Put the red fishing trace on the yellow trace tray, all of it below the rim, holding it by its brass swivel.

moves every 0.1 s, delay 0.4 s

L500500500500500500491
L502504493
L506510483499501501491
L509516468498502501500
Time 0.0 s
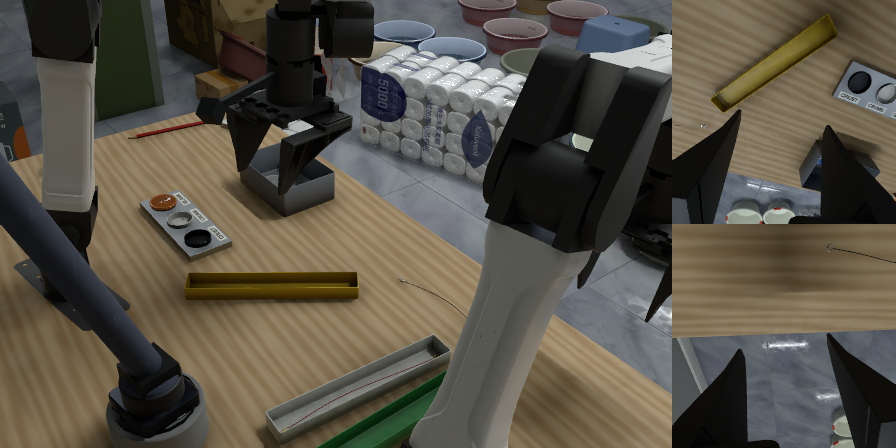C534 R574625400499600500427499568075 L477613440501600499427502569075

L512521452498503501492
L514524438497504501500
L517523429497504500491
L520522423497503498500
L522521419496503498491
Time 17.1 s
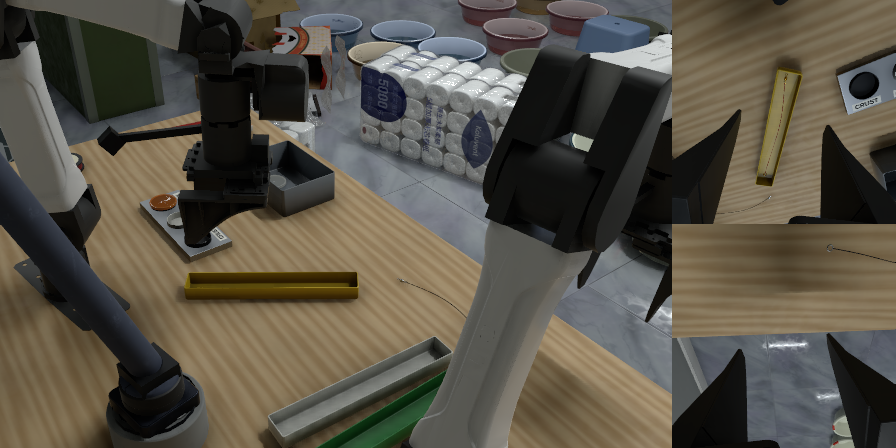C534 R574625400499600500427499568075 L456625433502600499496501600075

hold
hold
hold
hold
hold
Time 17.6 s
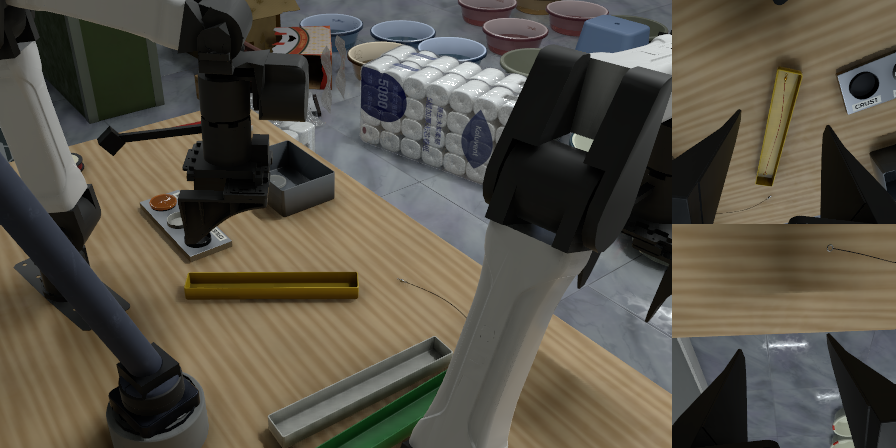C534 R574625400499600500427499568075 L456625433502600499496501600075

done
